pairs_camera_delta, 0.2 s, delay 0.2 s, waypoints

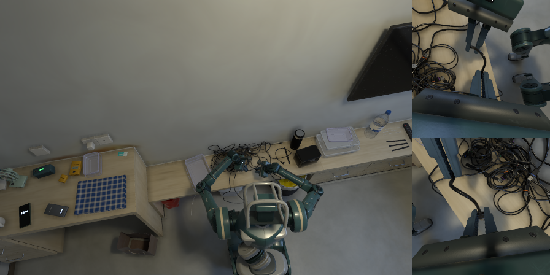R 377 247 2047, -43 19 88, 26 -91 33, 14. L 291 235 2005, 53 54 65, -29 84 -46, 4. Base. Camera 1998, -7 -50 -86

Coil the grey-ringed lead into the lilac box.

R: position x=+13 y=+23 z=+2 rotation rx=-8.5 ry=+15.2 rz=-1.8 grip=-14 | L: position x=+8 y=+25 z=+38 rotation rx=+0.8 ry=-2.7 rz=+0.9 grip=-4 | base forward=+0 left=+0 turn_left=+0.0
